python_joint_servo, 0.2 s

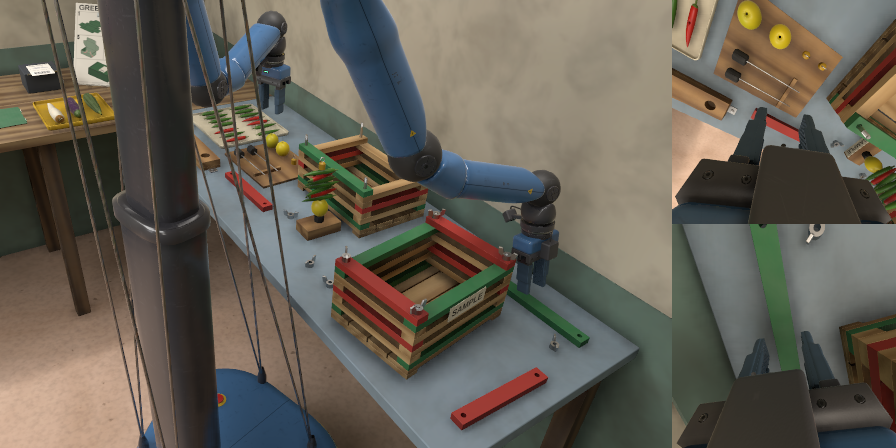R joints 31 20 57 -12 -75 77, 465 -495 57, -5 -19 -98, -97 26 0, 42. L joints 17 11 97 0 -108 -10, 482 340 202, 0 0 -100, 13 -99 0, 42. Torso joints 845. Base. Camera -612 -785 843, 66 52 -55, 65 -76 7
right.servo_j([0.538, 0.352, 0.998, -0.201, -1.300, 1.341])
right.gripper.move(0.042)
left.servo_j([0.302, 0.199, 1.692, 0.002, -1.892, -0.171])
left.gripper.move(0.042)
torso.move(0.845)
base.move(0.000, 0.000, 0.000)

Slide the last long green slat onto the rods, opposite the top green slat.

right.servo_j([0.540, 0.363, 0.947, -0.206, -1.258, 1.349])
